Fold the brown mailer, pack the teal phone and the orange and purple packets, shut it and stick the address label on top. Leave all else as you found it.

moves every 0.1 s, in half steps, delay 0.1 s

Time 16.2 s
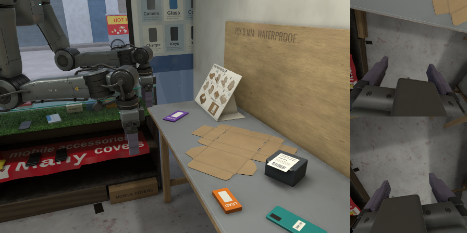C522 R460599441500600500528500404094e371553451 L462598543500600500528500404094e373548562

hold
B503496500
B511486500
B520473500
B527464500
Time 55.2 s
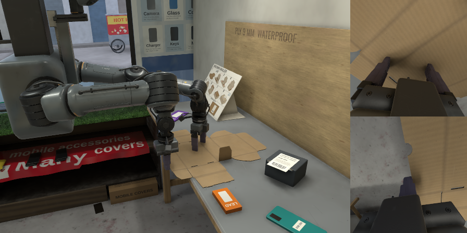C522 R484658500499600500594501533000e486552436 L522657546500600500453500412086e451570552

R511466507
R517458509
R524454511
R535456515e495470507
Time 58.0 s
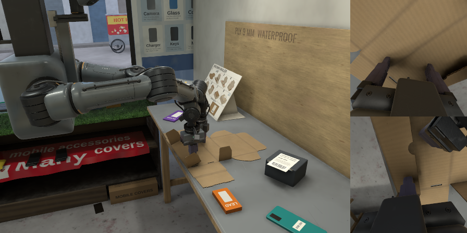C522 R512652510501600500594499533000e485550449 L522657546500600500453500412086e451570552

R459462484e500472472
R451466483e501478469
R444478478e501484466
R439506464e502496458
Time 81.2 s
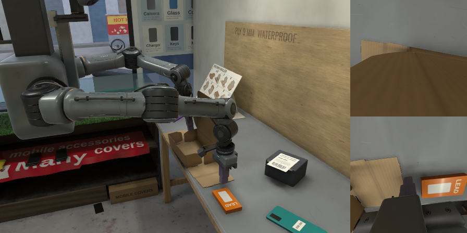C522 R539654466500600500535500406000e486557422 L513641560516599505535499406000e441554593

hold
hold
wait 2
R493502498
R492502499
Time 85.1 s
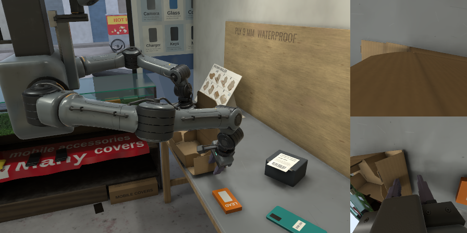C522 R532647482483587547529550419047e483564410 L513641560516599505535500406000e441554593

R494500499
R492488509
R488476520
R480470533
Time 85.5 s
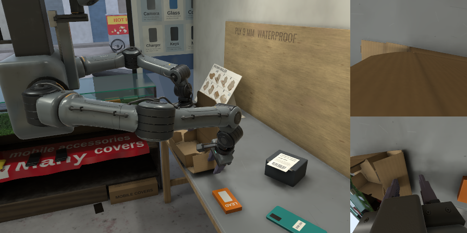C522 R531645484483587547529550419048e483564410 L513641560516599506535500406000e441554593

R475472543e502486509
R471482544497500500500e504484512
R472490542496500498500
R477504539497504490500
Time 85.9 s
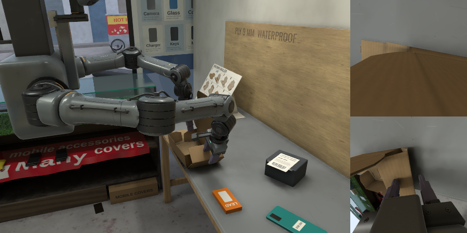C522 R527640493484587546530549418048e484561411 L513641560516599505535500406000e441554593

R482512535499510480500
R486508537500512474500
R488498546499512470500
R491498543495512468500
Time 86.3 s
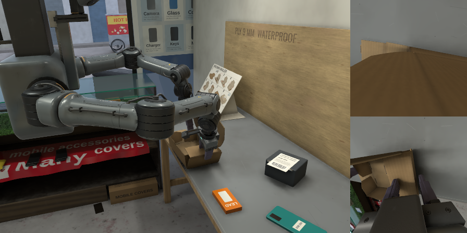C522 R525640502501589546531543415048e483562410 L513641560516599505535500406000e441554593

R493504533490512467500
R499516521481510466500
R504526515474506464500
R504536512469504464500e514490573
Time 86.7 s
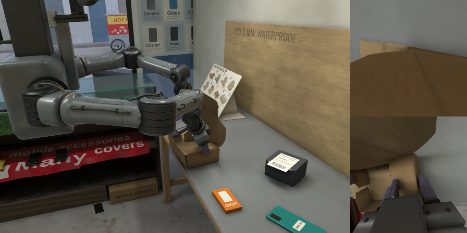C522 R525641508528590535533525409049e484562413 L513641559516599505535499406000e441554593

R503540508467504465500
R506538501470502465500 L487522500
R506540498475500469490 L487520500
R509532495482498471460 L489518499
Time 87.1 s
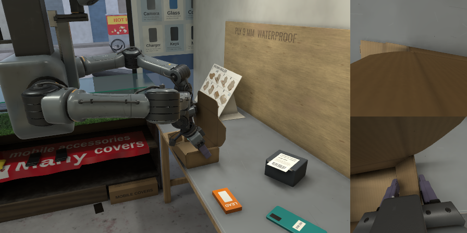C522 R527647509552584514534495406049e487561429 L513641560516599505535499406000e441554593

R511526494489498476490 L489516499
R505518491494498487460
R504512489496500495460
R505510483496502498490
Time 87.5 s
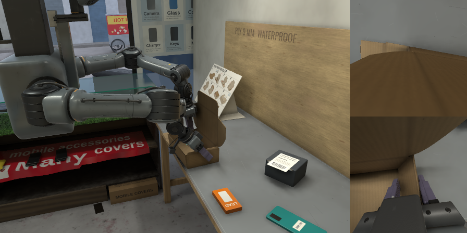C522 R529650509563577511535484408045e487563434 L513641560516599505535499406000e441554593

R505508478496502498490
R507506477496502498490
R507508479493504498490
R503508485493504498490
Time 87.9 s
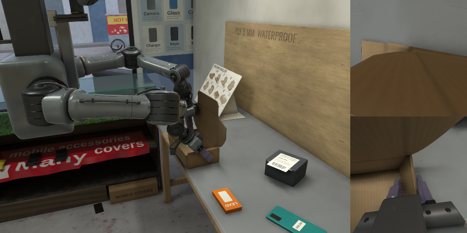C522 R529651507563577511535485407038e487563431 L512641560516599505535499406000e441554593

R503508488494502499490
R503508490494502499490
R503510490494502499490e501498512
R501516492496502498490e500500513 Le502502499
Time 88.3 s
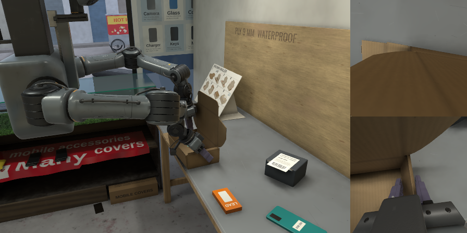C522 R530651506563577511534485407031e487563431 L512641560516599505535499406000e441554593

R499522493496502498490
R501528494493502498490
R499534496493502498490
R498534497494504499490
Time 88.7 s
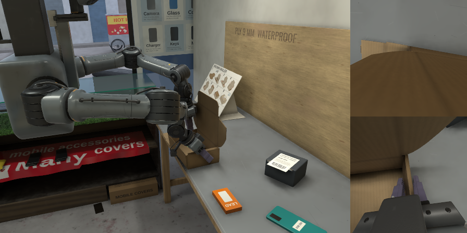C522 R530651505563577512535485407023e487562430 L513641559516599505535500406000e441553592

R498532497492504499490
R496532498492502499490
R497532500492502499490
R496530501492502499490
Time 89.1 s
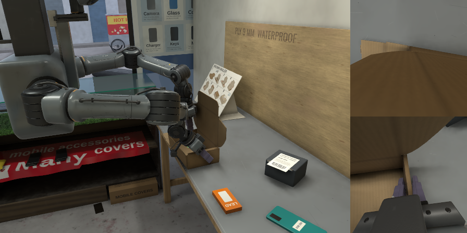C522 R530652505563577512535486407019e487563430 L513641559515599505535500406000e441553592

R496530501493502498491
R496530501493502498491
hold
R497522500
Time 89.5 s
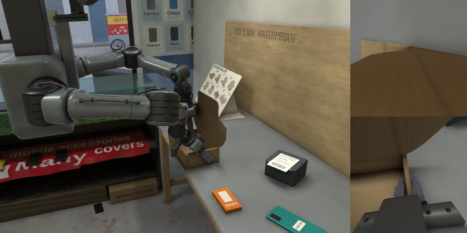C522 R530652505562577512535487407017e487563429 L513641559515599505535499406000e441553592

R498512497
R498504497
R498496497
R498496497
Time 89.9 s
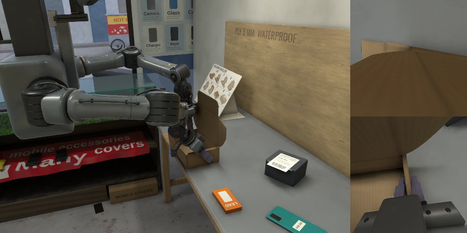C522 R530651505562577512535487407016e487563429 L512641560515599505535499406000e441553592

R499502496
R499506496492502496500
hold
R499510496
R499516496
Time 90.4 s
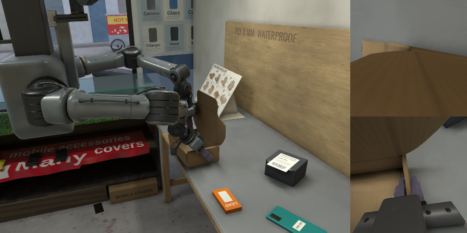C522 R530650505562577512535486407016e487562429 L512641560515599505535500406000e441553592

R499520496
R499522496
R499524496
R499526496
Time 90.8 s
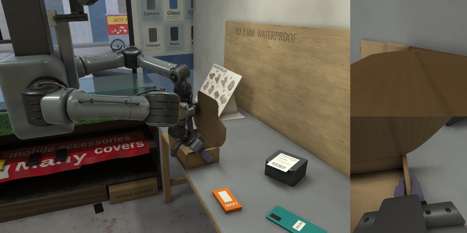C522 R530652505562577513536488407016e486563428 L512641559516599505535500406000e441553592

R499528496
hold
hold
R499532496489504496508e502508534 L488500504
R499534496e500510536 L479486512500502503500
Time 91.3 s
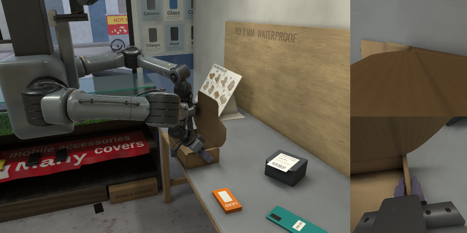C522 R530652505562577513535487407017e486563428 L512641559515599505535500406000e441553592

L462476533497502510500e480472529
L445478556494500518500e471462538
R499534496492504496508 L439496571492500519500e466482547
L440518576494500515500e466502547
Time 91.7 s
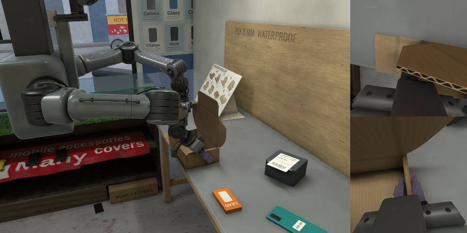C522 R530652505562577512535485408019e487562430 L504637568507600502534499406000e437548598

L450538575496500511500
R498530497495504497513 L460550575
L466556576500500503500
L469556570
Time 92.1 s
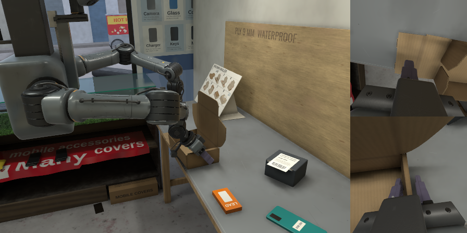C522 R530653504561578510535485408032e487563431 L494646584501600499534499406000e430551609

R500530500 L478544553
L485530535
L491514517
R500528500
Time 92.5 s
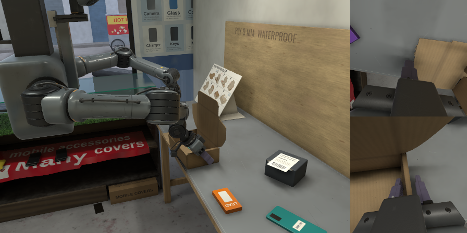C522 R530653504561579509535484408032e487563431 L491654594500600499534499406000e425556614

L497500502
hold
hold
R500528500
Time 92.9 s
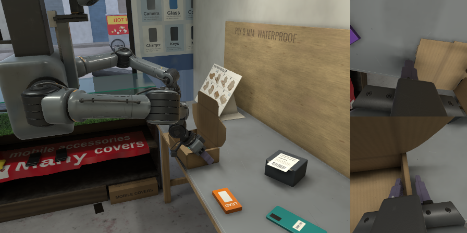C522 R530653504561579509535484408032e487563431 L490654594500600499534499406000e425556614

L494502502
L492502503
hold
hold
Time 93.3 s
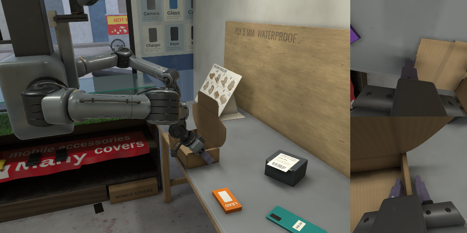C522 R530653504561579509535484408032e487563431 L490654594500600499534499406000e425556614

hold
R498522504499502493516
R496516508
R494510515501500492500
R491504517
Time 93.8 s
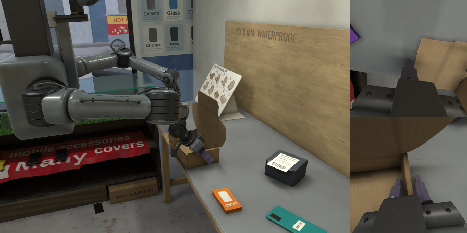C522 R530653505561579509535484408032e487563432 L490654594500600499534499406000e425556614

R491500515
R495496509
R501496504499500496500
hold
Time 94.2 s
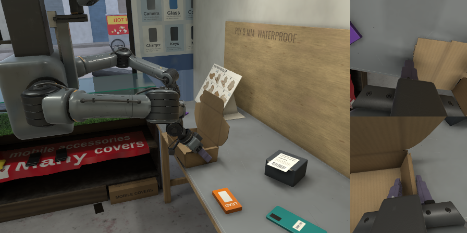C522 R528652508563577510535483408043e487563434 L489654595500600499534499406000e424556614

R503502498499500498500
R500502497
hold
R500502500500500500490
R500502500500500500490
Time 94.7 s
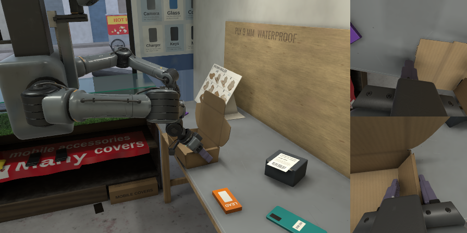C522 R528652508563577510535483408048e487563435 L490654595500600499534499406000e425556614

R500500500500500500490
hold
hold
R502502499500500500490
R502502499497500500490
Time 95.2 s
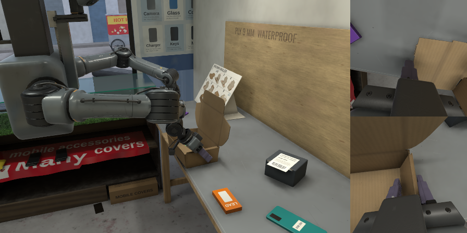C522 R528651508563577510535483408039e487563434 L490654595500600499534499406000e425556614

R500502500497500500490
hold
hold
R500500497499500498490
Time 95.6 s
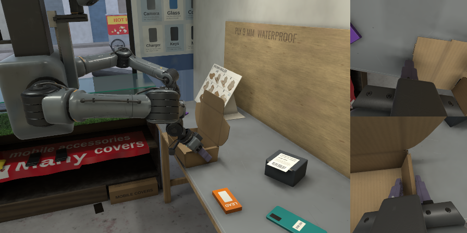C522 R528652508563577510535484408032e487563434 L490654595500600499534499406000e425556614

R502500499499500498490
R502502499496502498490
R500502500496502498490
R500502500497500500490
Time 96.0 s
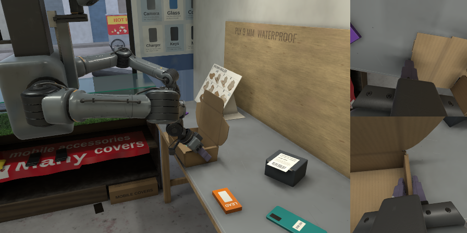C522 R528651508563577510535484408020e487563434 L490654595500600499534499406000e425556614

R499502498497500500490
R501504494496500498491
R502504493495500497492
R504504486492500496492
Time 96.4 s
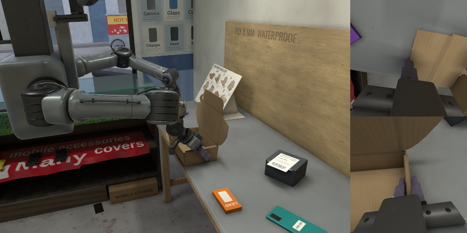C522 R528651508562577512535486408016e487563433 L490654595500600499534499406000e425556614

R508502481
R508504478
R505504483
R503504488
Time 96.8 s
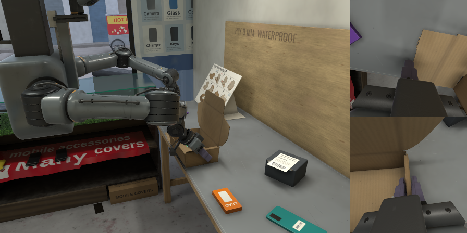C522 R529651506562577512535486408016e487563430 L490654595500600499534499406000e425556614

hold
R504506492
hold
R502508493
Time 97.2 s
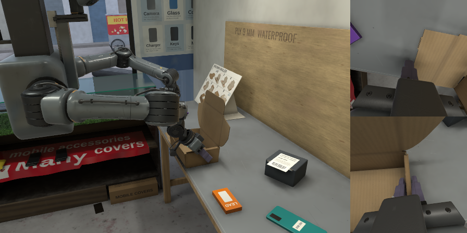C522 R529651505562577512536486408016e487563429 L490654595500600499534499406000e425556614

R502512493
R502518493e501504520
R502524493e500506523
R502530493e502510522
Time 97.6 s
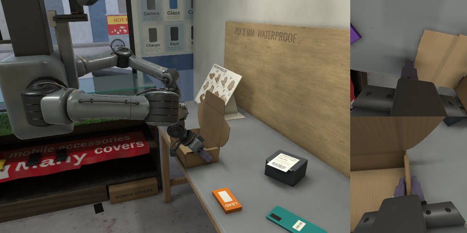C522 R529651505562577513536486408016e487563429 L490654595500600499534499406000e425556614

hold
L498500501
hold
hold
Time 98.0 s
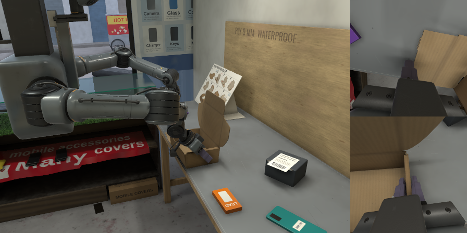C522 R529651505562577513536487408016e487562430 L490654595500600499534499406000e425556614

R501536494490502497508
R500540497
R500540497
R500540497490500497508
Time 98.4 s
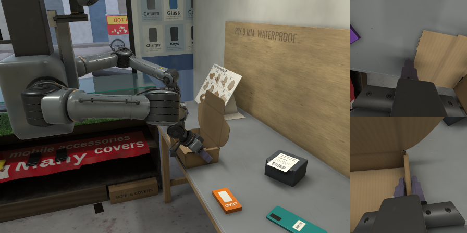C522 R529652505562578512535486408018e487563430 L490654594500600499534499406000e425556614

R500534497495502494508
R502534499495502494500
R502532499
hold
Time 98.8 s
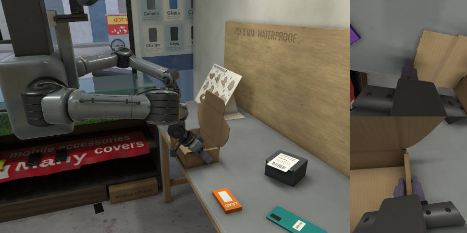C522 R529653505561578511536485408019e487563431 L490654594500600499534499406000e425556614

R502532499
hold
hold
hold
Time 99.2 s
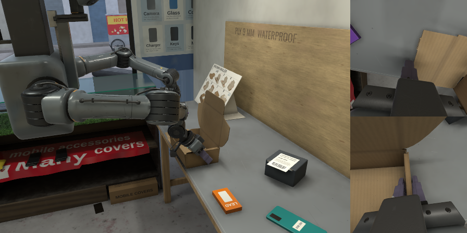C522 R529653505561578511536484408019e487563431 L490654594500600499534499406000e425556614

hold
hold
hold
R502532499498502494513
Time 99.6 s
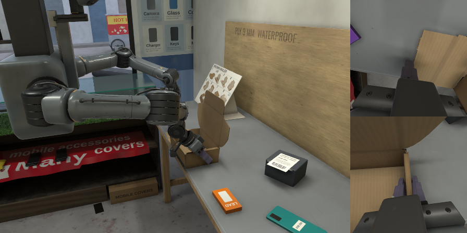C522 R529653505561578510536484408019e487563431 L490654594500600499534499406000e425556614

hold
hold
hold
hold
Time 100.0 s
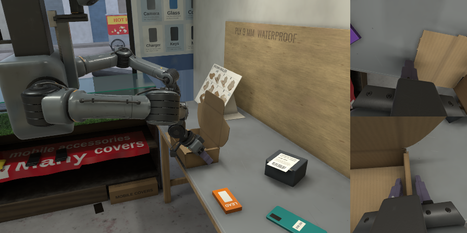C522 R529653505560579510536484408032e487563432 L490654595500600499534499406000e425556614

hold
hold
hold
hold
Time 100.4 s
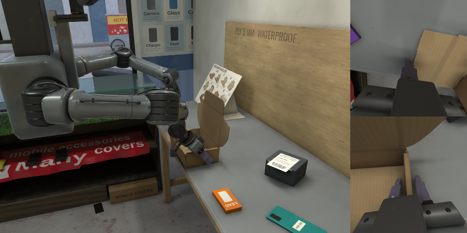C522 R529654505560579509536484408032e487563432 L490654594500600499534499406000e425556614

R503530500
hold
hold
hold
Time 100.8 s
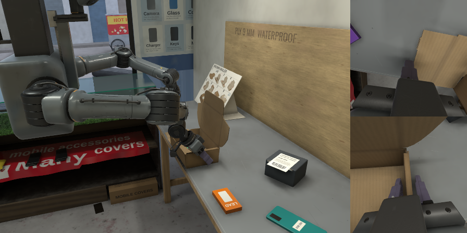C522 R529654505560579509536484408032e487563432 L490654594500600499534499406000e425556614

hold
hold
hold
hold
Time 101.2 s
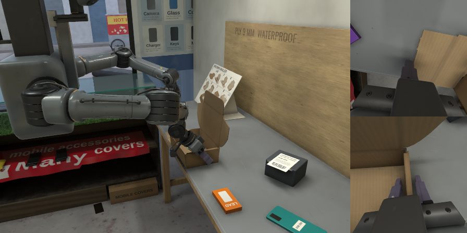C522 R529654505560579509536484408032e487563432 L490654594500600499534499406000e425556614

hold
hold
L509510508501504502500
L520520512503508500500
